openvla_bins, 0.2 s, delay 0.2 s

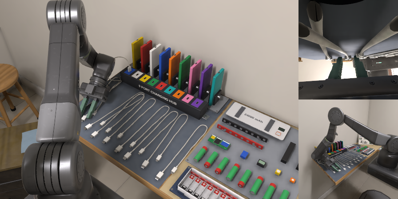R -253 59 1160, -32 91 -25, 93 24 -29, 27. Base. Camera 836, -2 -74 -67

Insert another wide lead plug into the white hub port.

128 128 128 128 128 128 0 128 128 128
